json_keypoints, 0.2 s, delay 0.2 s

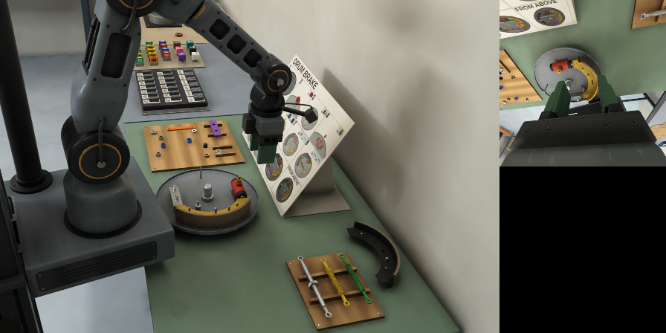R 420 -19 202, -2 -1 -100, -19 -98 1, 47. Base. Camera -73 -845 807, 41 72 -56, 89 -45 7
{"arm": {"points": [421.7, -18.4, 321.8, 426.0, 13.8, 201.4, 413.4, -52.3, 202.1]}, "base": [0.0, 0.0, 0.000]}

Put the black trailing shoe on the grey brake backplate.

{"arm": {"points": [433.2, -31.2, 337.0, 441.4, 4.3, 216.6, 421.1, -68.1, 217.4]}, "base": [0.0, 0.0, -0.001]}
